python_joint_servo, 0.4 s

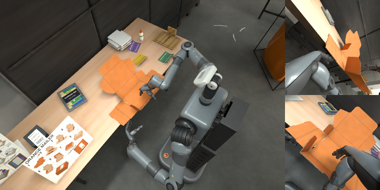R joints 73 52 -77 133 57 -86 96, 437 -3 992, -25 0 -97, 97 3 -25, 96, tips 17 -15 121, 29 108 123, 6 109 124, -18 109 120. L joints -26 43 -1 113 125 -42 14, 415 203 891, 6 -100 4, -95 -4 32, 96, tips 17 13 122, 29 -105 124, 6 -106 125, -18 -107 121. Torso joints 685. Base. Camera 11 598 2237, 32 -40 -86, -82 -57 -4
right.servo_j([1.278, 0.901, -1.347, 2.322, 1.003, -1.504, 1.681])
right.gripper.move(0.096)
right.move_thumb(0.017, -0.015, 0.121)
right.move_index(0.029, 0.108, 0.123)
right.move_middle(0.006, 0.109, 0.124)
right.move_ring(-0.018, 0.109, 0.120)
left.servo_j([-0.455, 0.756, -0.017, 1.977, 2.190, -0.731, 0.247])
left.gripper.move(0.096)
left.move_thumb(0.017, 0.013, 0.122)
left.move_index(0.029, -0.105, 0.124)
left.move_middle(0.006, -0.106, 0.125)
left.move_ring(-0.018, -0.107, 0.121)
torso.move(0.685)
base.move(0.000, 0.000, 0.000)

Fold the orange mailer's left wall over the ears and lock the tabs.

right.servo_j([1.241, 0.856, -1.393, 2.283, 0.981, -1.513, 1.765])
right.move_thumb(0.017, -0.011, 0.123)
right.move_index(0.029, 0.104, 0.125)
right.move_middle(0.006, 0.105, 0.125)
right.move_ring(-0.018, 0.105, 0.121)
left.servo_j([-0.454, 0.755, -0.017, 1.976, 2.189, -0.731, 0.247])
left.move_index(0.029, -0.107, 0.124)
